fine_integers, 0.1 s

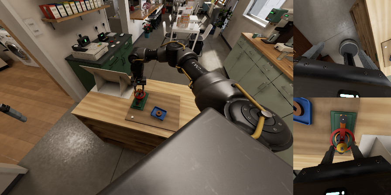R 609 -313 149, 0 0 -100, 55 83 0, 50. L 549 315 360, 0 0 -100, 0 -100 0, 110. Head -35 49. Camera 114 -44 711, 54 -37 -76, -57 -82 0
60852,-31274,14920,9034,30064,-32,4964,54874,31542,36009,31415,-2,-7,11000,-6029,8632

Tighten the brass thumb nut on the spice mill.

60822,-31231,14996,4552,31060,-25,4965,54867,31531,36016,31413,2,-5,11000,-6022,8629
